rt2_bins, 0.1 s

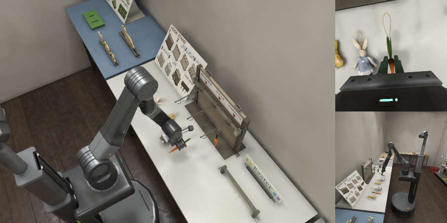R 499 -13 71, 22 3 -97, -3 -100 -3, 17. Base. Camera 141 -625 1456, 24 51 -83, 87 -49 -4

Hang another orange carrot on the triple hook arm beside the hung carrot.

0 130 125 130 129 114 127 221 128 128 128
